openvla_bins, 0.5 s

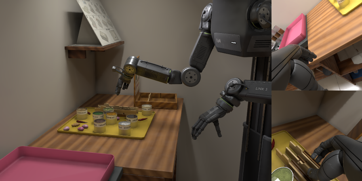R -96 11 1554, -31 93 20, -9 -23 97, 20, tips 12 23 104, 20 56 105, 5 56 105, -8 34 56, -18 33 50. L 266 166 1080, 0 97 24, 100 -1 7, 81, tips 13 10 103, 18 -89 104, 3 -90 105, -11 -90 102, -24 -88 86. Base. Camera 521, 0 -97 -24

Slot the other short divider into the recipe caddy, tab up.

122 145 149 127 170 130 63 128 128 128 128 128 128 128 128 128 128 128 128 128 128 128 128 128 128 128 128 128 255 128 128 128 128 128 128 128 128 128 128 128 128 128 128 128 128 128 128
